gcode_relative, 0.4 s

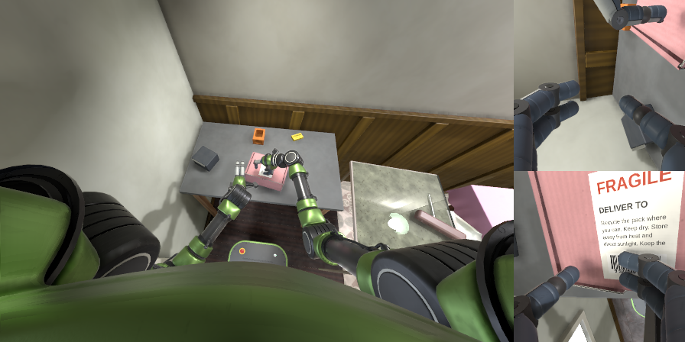R 547 34 138, 11 36 -93, -18 -91 -37, 39, tips 0 -29 145, 12 27 146, -12 28 147. L 493 138 233, 95 15 -27, -28 6 -96, 40, tips 0 29 145, 12 -28 146, -12 -28 146. Base. Camera 95 8 976, 46 5 -89, 11 -99 0

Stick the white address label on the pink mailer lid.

T1 G91 G1 X-0.7 Y-1.6 Z12.2 A0.0 B0.0 C0.0 S39.9
T2 G91 G1 X0.6 Y-0.2 Z-0.2 A0.0 B0.0 C0.0 S40.2
